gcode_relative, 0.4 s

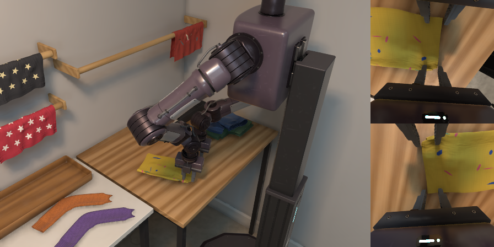R 300 -14 831, 4 5 -100, 96 28 5, 30. L 267 98 831, 9 -12 -99, -96 -28 -5, 29. Base. Camera -292 1059 1822, 44 -72 -54, -85 -53 3

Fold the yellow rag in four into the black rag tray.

T1 G91 G1 X-0.8 Y0.3 Z-16.3
T2 G91 G1 X1.0 Y-4.3 Z-15.7
